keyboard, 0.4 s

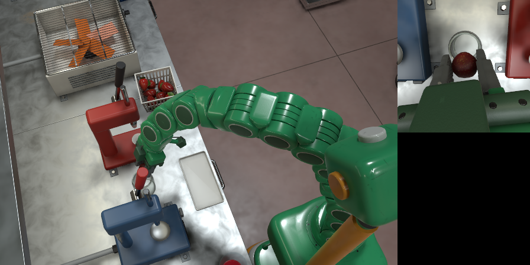R -197 1186 540, -33 93 -17, -46 0 89, 37. Camera 2214, -2 87 49, 100 2 0

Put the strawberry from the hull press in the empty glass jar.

> a14 f15 s8 x2
